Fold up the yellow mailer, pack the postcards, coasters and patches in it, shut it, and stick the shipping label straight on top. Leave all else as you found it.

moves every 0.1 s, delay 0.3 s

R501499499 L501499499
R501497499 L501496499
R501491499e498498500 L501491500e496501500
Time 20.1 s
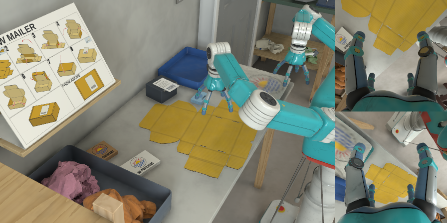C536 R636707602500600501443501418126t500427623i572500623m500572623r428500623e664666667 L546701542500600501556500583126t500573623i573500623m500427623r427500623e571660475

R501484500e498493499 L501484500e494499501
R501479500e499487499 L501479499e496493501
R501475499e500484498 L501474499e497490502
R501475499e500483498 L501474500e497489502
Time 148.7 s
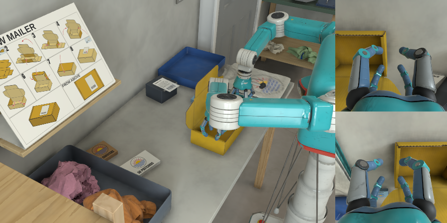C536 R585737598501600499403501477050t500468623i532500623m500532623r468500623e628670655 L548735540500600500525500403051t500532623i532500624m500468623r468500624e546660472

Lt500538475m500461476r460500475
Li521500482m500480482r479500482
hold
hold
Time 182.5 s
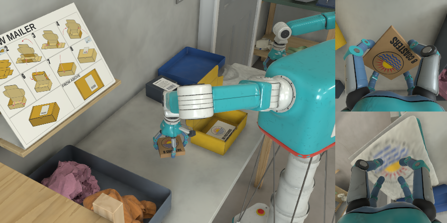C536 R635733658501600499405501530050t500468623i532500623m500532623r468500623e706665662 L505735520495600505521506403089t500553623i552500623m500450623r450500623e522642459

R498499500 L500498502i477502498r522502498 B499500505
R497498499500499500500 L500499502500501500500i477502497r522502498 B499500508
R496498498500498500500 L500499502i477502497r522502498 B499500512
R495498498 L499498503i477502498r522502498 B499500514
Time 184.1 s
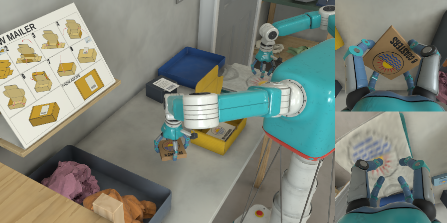C536 R618733653501600499401501515050t500468623i532500623m500532623r468500623e687666667 L506735516495600505524506403089t500553623i552500623m500450623r450500623e526646453

R499498498 L495498522500505500500i478502498r522502498 B495509525
R499498498 L495498522500505500500i478502498r522502498e488502520 B495510527
R498498497 L496499521500504500500i478502498r522502498 B494511528
R497499497 L495499522501504501500i478502498r522502498 B494512527
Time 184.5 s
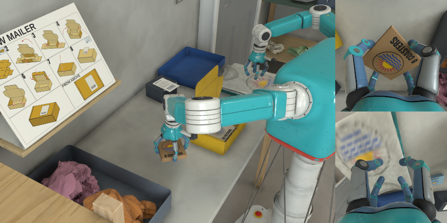C536 R610733651501600499400502507050t500468623i532500623m500532623r468500623e677666670 L506735516495600505526506403089t500553623i552500623m500450623r450500623e527649452

R499499497 L496499522500505501500i478502498r522502498 B494513530
R498498497501499501500 L495498520500504500500i478502498r522502498 B494514529
R498498498 L496498521500504500500i478502498r522502498 B494515530
R499498497500500500500 L496498521500505500500i478502497r522502498 B494516530
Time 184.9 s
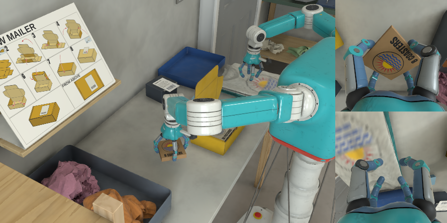C536 R602733647502600499400502500050t500468623i532500623m500532623r468500623e668666671 L506735516495600505525506403089t500553623i552500623m500450623r450500623e529650451

L495499522501505500500i478502497r522502498 B494517528
R500499498 L495498522501504500500i478502498r522502498 B495518528
L496498521500504500500i478502498r522502498 B495519528
L495499521500504500500i478502498r522502498 B495520525
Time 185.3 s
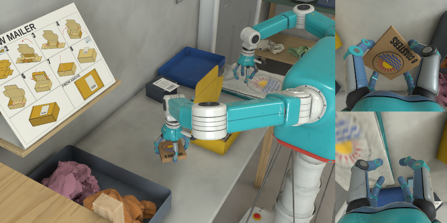C536 R595733642501600500400501492050t500468623i532500623m500532623r468500623e659666672 L506735515495600505526506403089t500553623i552500623m500450623r450500623e532652451

R502499499 L496498521500504501500i478502498r522502498 B495521526
L497498518500504501500i478502498r522503498 B495521524
R501498498500501500500 L497498518500504500500i478503498r522503498 B496522524
L497498516500504500500i478503498r522503498 B497523524
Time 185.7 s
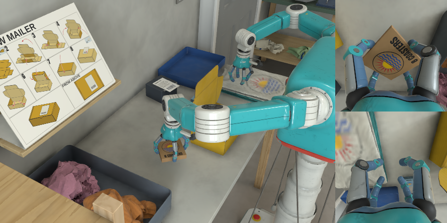C536 R590733638501600500401501487050t500468623i532500623m500532623r468500623e651666672 L505735515496600505526506404089t500553623i552500623m500450623r450500623e535654451

R500499499 L496499515500504500500i478503498r522503498 B497524520
R503499500500501500500 L497499517500503500500i478503498r522503498 B497525518
L499498515500503501500i478503498r522503498 B497525518
R503498500 L499498512i478503498r522503498 B498526516
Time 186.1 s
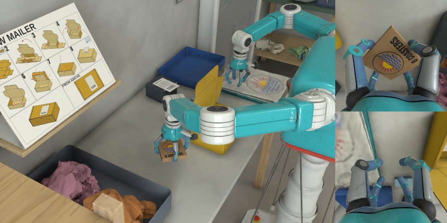C536 R585733633501600500402501481050t500468623i532500623m500532623r468500623e644666672 L506735515495600505525506403089t500553623i552500623m500450623r450500623e538656451

L498498510501502500500i478503498r522503498e497499510 B499526516
R502499500500501500500 L498498509501502500500i478503498r522503498 B499527511
R504499501 L499498510500502500500i478503498r522503498 B499527509
R505498501500501500500 L500498508500502500500i478503498r522503498 B500528509
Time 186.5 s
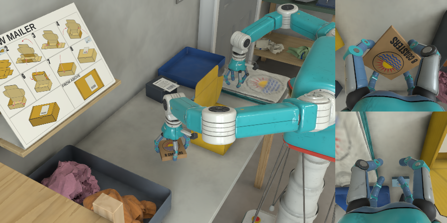C536 R584733632501600500402501479050t500468623i532500623m500532623r468500623e641666672 L506735516495600505524506403089t500553623i552500623m500450623r450500623e539658453

R503498501 L500499504i478503498r522503498
R503499501500501500500 L500499504500501500500i478503498r522503498
R505499502 L500498506500502500500i478503498r522503498
R504498502500501500500 L500498505i478503498r522503498
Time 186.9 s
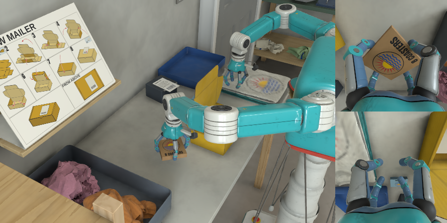C536 R583733630501600500403501477050t500468623i532500623m500532623r468500623e639666672 L506735517495600505524506403089t500553623i552500623m500450623r450500623e541657454

R502499500 Li478503498r522503498
R501499499 L500498500i478503498r522503498
L501498500i478503498r522503498
R502498500 Li478503498r522503498
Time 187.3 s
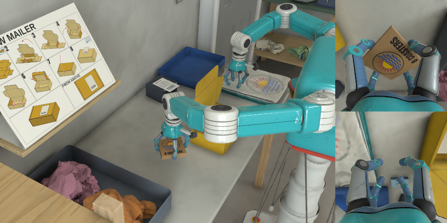C536 R584733631501600499402501478050t500468623i532500623m500532623r468500623e640666673 L506735518495600505522506403089t500553623i552500623m500450623r450500623e540658455

Li478503498r522503498
Li478503498r522503498
Li478503498r522503498
L509498500500502500500i478503498r522503498 B500500500
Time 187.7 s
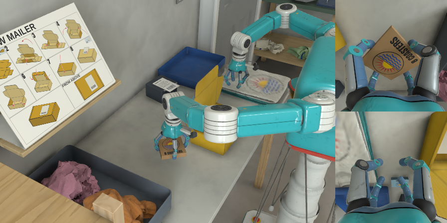C536 R584733630502600500402501478050t500468623i532500623m500532623r468500623e640666673 L506735518495600505522506403089t500553623i552500623m500450623r450500623e540658455

L530498500500508500500i478503498r522503498
L547497499500512500500i478503498r522503498
R503498501 L553498506500514500500i478503498r522503498
R502499502500501500500 L551498513500515500500i478503497m501522498r522503498
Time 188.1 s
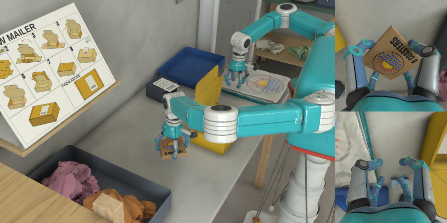C536 R584733630502600499402502478050t500468623i532500623m500532623r468500623e640666673 L508735518496600505521506403089t500553623i552500623m500450623r450500623e541658454

L548498519500515500500i478503497m501522498r522503498e496498514
L545498524500514500500i478503498m501522498r522503498e494499523
R501499499 L539498532500514500500i478503498r522503499e492503534
R500499499500499500500 L532499539500514499500i478503498r522503499e492506541
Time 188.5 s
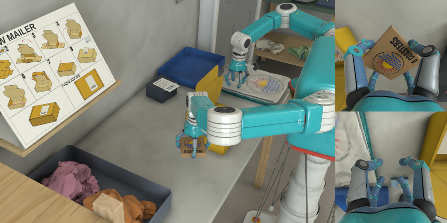C536 R584733630502600500402502478050t500468623i532500623m500532623r468500623e640666673 L526735520496600506504506400089t500553623i552500623m500450623r450500623e542656452

L526500544500514499500i478503498r522503498e494505547
R500500499 L524501545500513500500i478503498r522503498
L523500547501513500500i478503498r522503498
L522500547501514500500i478503498r522503498
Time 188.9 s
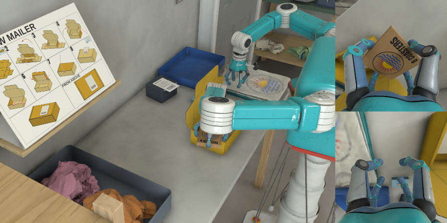C536 R584732631501600500402501478050t500468623i532500623m500532623r468500623e640666673 L545735537498600507479506402090t500553623i552500623m500450623r450500624e538657466

L522501547500514500500i478503498r522504498
L519500540500512500500i478503498r522504498
L511499520i478503498r522504498
L503499504501502500500i478503498r522504498
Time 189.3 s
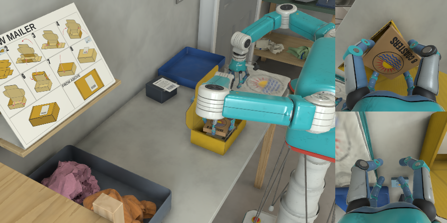C536 R584733630502600500402501478050t500468623i532500623m500532623r468500623e640667673 L555736558500600507459506409090t500553623i552500623m500450623r450500624e538661488

R500498499 Li478503498m501522498r522504498
Li478503498m501522498r522504498
L501502503i478504498m501522498r522504498
L500511511i478504498m501522498r522504498
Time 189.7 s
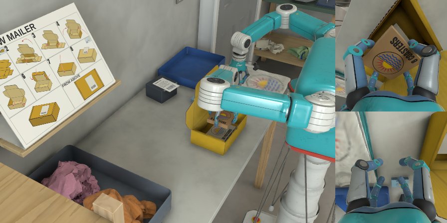C536 R584733630502600500402501478050t500468623i532500623m500532623r468500623e640667673 L559736569500600507449506414090t500553623i552500623m500450623r450500624e540663499

L499520515i478504498m501522498r522504498
L500526509i478504498m501522498r522504498
L501528502i478504498m501522498r522504498
L501526499i478504498m501522498r522504498
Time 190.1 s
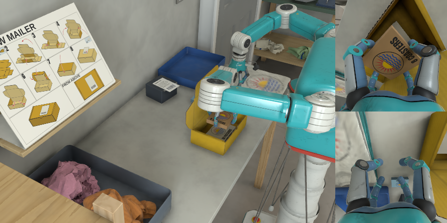C536 R584733630502600500402501478050t500468623i532500623m500532623r468500623e640667673 L559739571501600507449506414090t500553623i552500623m500450623r450500624e540665501

L501521499i478504498m501522498r522504498
L501514500i478504498m501522498r522504498
L501507500i478504498m501522498r522504498
L501502499i478504498m501522498r522504498
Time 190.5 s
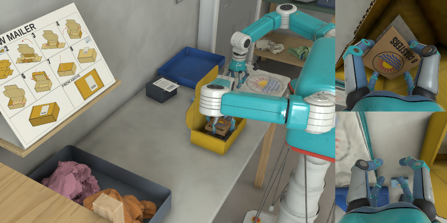C536 R584733630502600500402501478050t500468623i532500623m500532623r468500623e640667673 L559751573501600507449506414090t500553623i552500623m500450623r450500624e542673504

Li478504498m501522498r522504498
Li478504498m501522498r522504498
Li478504498m501522498r522504498
L500499500i478504498m501522498r522504498
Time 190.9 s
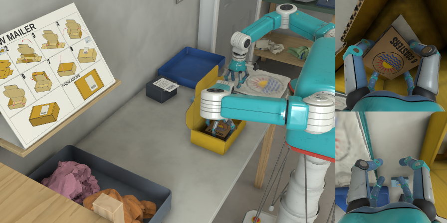C536 R584733631502600500402501478050t500468623i532500623m500532623r468500623e640667673 L559756573500600507449506414090t500553623i552500623m500450623r450500624e542676505

L500501500i478504498m501522498r522504498
L501503500i478504498m501522498r522504498
L501498500i478504498m501522498r522504498
Li478504498m501522498r522504498
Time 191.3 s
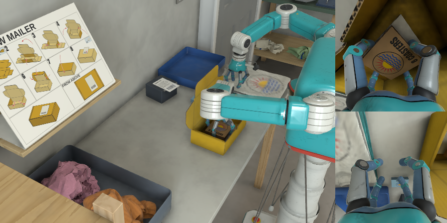C536 R584733631502600500402501478050t500468623i532500623m500532623r468500623e640667673 L559756573500600507449506414090t500553623i552500623m500450623r450500624e542676505

Li478504498m501522498r522504498
L501499499i478504498m501522498r522504498
Li478504498m501522498r522504498
Li478504498m501522498r522504498
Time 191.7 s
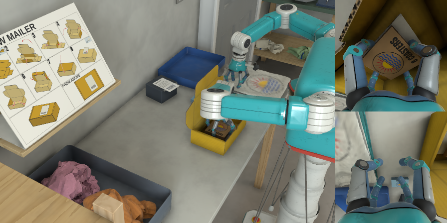C536 R584733631502600500402501478050t500468623i532500623m500532623r468500623e640667673 L559756573500600507449506414090t500553623i552500623m500450623r450500624e542676505

Lt500487500i480503498m501520498r520503498
Lt500494500i491502500m500509500r509502500
Lt500501500i501500500m500499500r499500500
Lt500502500i502500500m500498500r498500500
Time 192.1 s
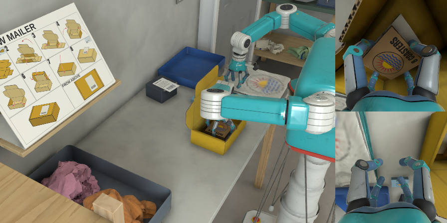C536 R584733631502600500402501478050t500468623i532500623m500532623r468500623e640667673 L559756573500600507449506414090t500553623i552500623m500450623r450500624e542676505

Lt500503500i503500500m500497500r497500500
Lt500504500i503500500m500497500r497500500
Lt500507500i508500500m500491500r492500500
Li506500500m500492500
Lt500503500
hold
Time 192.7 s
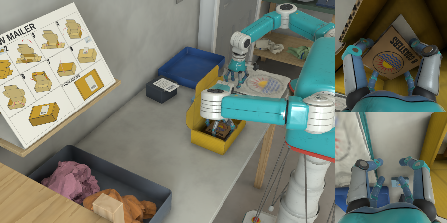C536 R584733631502600500402501478050t500468623i532500623m500532623r468500623e640667673 L559756573500600507449506414097t500557623i555500623m500446623r446500624e542676505

hold
hold
hold
hold
hold
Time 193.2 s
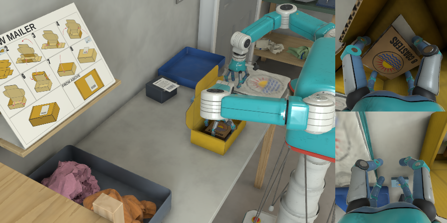C536 R584733631502600500402501478050t500468623i532500623m500532623r468500623e640667673 L559756573500600507449506414109t500562623i561500623m500439623r439500624e542676505

L500494500
L500487499
L501479499
L501473499
L501466500
L500460500
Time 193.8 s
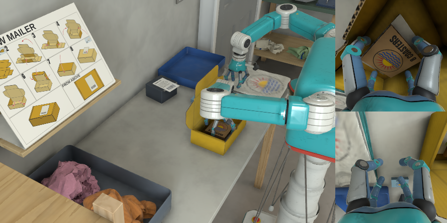C536 R584733631502600499402501478050t500468623i532500623m500532623r468500623e640667673 L559754573500600507449506414109t500562623i561500623m500439623r439500624e542675504

L500469500
L501486499
hold
L501499500
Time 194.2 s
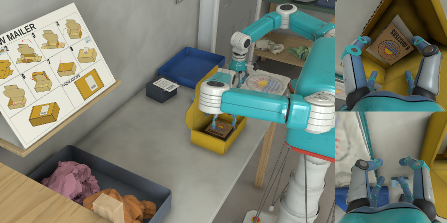C536 R584733631502600499402501478050t500468623i532500623m500532623r468500623e640667673 L559740573500600507449506414109t500562623i561500623m500439623r439500624e541667502

hold
hold
R489502516501487501500t500494500i505500500m500506500r494500500 L489497482499492500500t500493500i493500500m500505499r504500499
R476506531502474502500t500486500i514500500m500514500r486500500 L476496465498485500500t500486500i487500500m500511499r511500499e490492465
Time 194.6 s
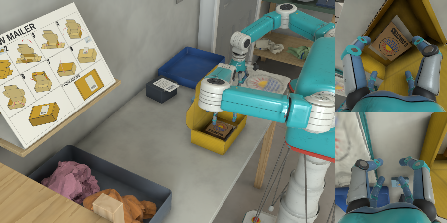C536 R584733631502600500402501478050t500468623i532500623m500532623r468500623e640667673 L559736573500600507449506414109t500562623i561500623m500439623r439500624e540665502

R469508533502469503500t500479500i521500500m500522500r478500500 L471495459499483500500t500488500i487500500m500512500r511500500e491490460
R467508528502468503500t500479500i522500500m500522500r478500500 L473495460499483500500i494500500m500506500r505500500e492492459
R463507519503468503500 L473495459498483499500t500497500i496500500m500506500r506500500e495494459
R459508508503470503500 L473495459498483499500t500505500i493500500m500507500r507500500e498495460
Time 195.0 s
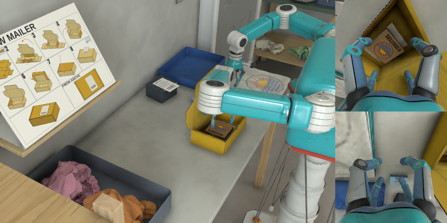C536 R578734637500600501408501460061t500462623i536500623m500537623r463500623e640668673 L554736565500600506459505409098t500555623i555500623m500444623r444500623e539663495

R461512502502476503500 L472494459498483500500t500494500i478500498m500521498r521500498e501493461
R468519500501483502500e476516481 L473495460498483500500t500498500i500500501m500501500r501500500e503493463
R475524499 L473493461498484500500t500495500i498500500m500503500r504500500
R481525497501498502500 L472494460498484500500t500501500i510500501m500491501r491500501
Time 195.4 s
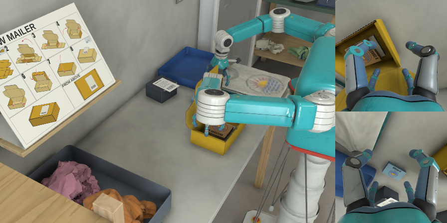C536 R564738646496600502433499426101t500443624i556500624m500557624r443500624e631670667 L543734549500600504481504402083t500548623i548500623m500451623r451500623e537660476

R491519496 L473497459498483499500i506500500
R497505499 L475495463499484499500t500501500r495500500
R501499500500500500500 L485496477499490500500
hold
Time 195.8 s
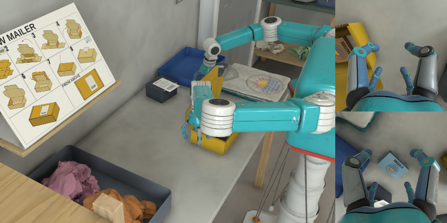C536 R549749645493600502450498414103t500442624i558500623m500558623r442500623e621678658 L530732529499600501510501400074t500546623i541500623m500459623r458500623e539657460

hold
hold
R491505494
R483513490
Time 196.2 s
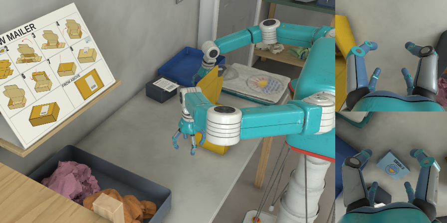C536 R548750645493600502450499414103t500442624i558500623m500558623r442500623e621679657 L523731518500600500525500403079t500547623i546500623m500454623r454500623e542657452

R486516492
R494516497
R500516499
R501516499
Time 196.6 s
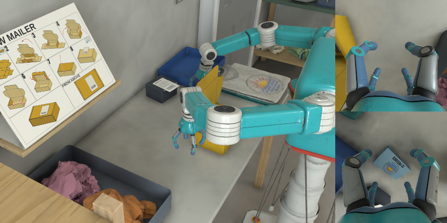C536 R545753643493600502450498414103t500441623i558500623m500558623r442500623e617682653 L523731518500600500525500403080t500547623i546500623m500454623r454500623e542657452

R500509500
hold
hold
Rt500506500i495500500m500496500r504500500
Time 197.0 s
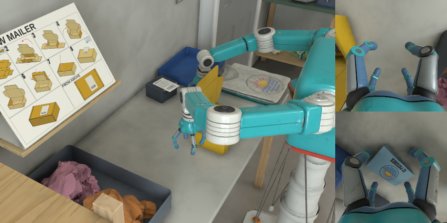C536 R543762642493600502450498414103t500441623i558500623m500558623r442500623e615686648 L523731518500600500525500403080t500547623i546500623m500454623r454500623e542657452

R501499500
Ri494500501m500496500r504500500
R501499500i494500501m500496500r505500500
Ri494500501m500496500
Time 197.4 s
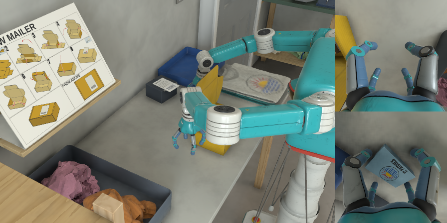C536 R543762642494600502450498414102t500443624i559500623m500558623r442500623e615687648 L523731518500600500525500403080t500547623i546500623m500454623r454500623e542657452

Rt500501500m500496500r505500500
Rt500502500i495500500m500495500r505500500
R500494500t500503500i495500500m500495500r505500500
R500483500t500503500i495500500m500495500r505500500
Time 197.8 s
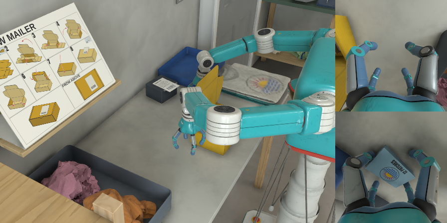C536 R543762642494600502450498414092t500447623i556500623m500553623r448500623e615687648 L523731518500600500525500403080t500547623i546500623m500454623r454500623e542657452

R507469502t500498500i495500500m500501500r505500500
R518458505i495500500m500501500r505500500e519473528
R526453507i495500500r505500500e523469531
R529453508i495500500r505500500
